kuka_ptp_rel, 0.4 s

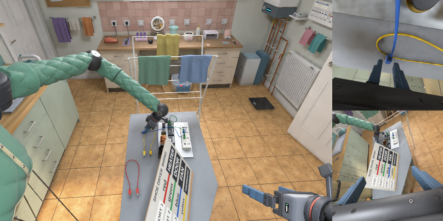R joints 65 37 -40 79 -71 98 -39, 888 -224 1359, -17 75 -64, 95 -5 -31, 110. L joints 71 60 -106 87 -91 87 14, 637 538 891, -50 14 -86, -26 -97 0, 26. Torso joints 912. Base. Camera 582 -429 1837, 15 76 -63, 98 -19 1

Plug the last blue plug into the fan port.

L: PTP_REL {A1 -0.27, A2 -0.33, A3 -0.86, A4 -0.54, A5 0.19, A6 -1.11, A7 -0.36}
